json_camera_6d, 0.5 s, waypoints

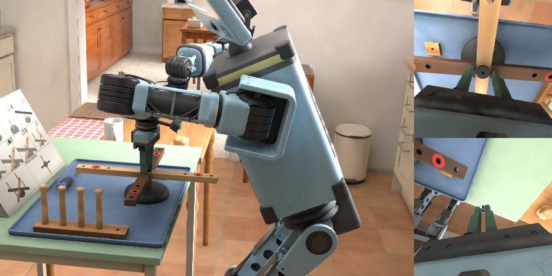R -105 -44 2058, -4 95 31, -52 -29 81, 10. L -185 87 1803, -4 95 32, -25 30 -92, 42. Base. Camera 759, 4 -95 -32
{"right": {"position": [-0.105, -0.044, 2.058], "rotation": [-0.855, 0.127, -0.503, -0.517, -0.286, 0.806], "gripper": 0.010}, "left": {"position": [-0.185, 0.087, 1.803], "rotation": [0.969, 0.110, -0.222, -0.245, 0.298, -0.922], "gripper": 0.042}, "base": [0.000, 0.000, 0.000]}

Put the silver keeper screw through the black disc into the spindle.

{"right": {"position": [-0.115, -0.034, 2.025], "rotation": [-0.855, 0.127, -0.503, -0.517, -0.286, 0.806], "gripper": 0.000}, "left": {"position": [-0.191, 0.055, 1.761], "rotation": [0.810, 0.263, -0.524, -0.581, 0.239, -0.778], "gripper": 0.042}, "base": [0.000, 0.000, 0.000]}
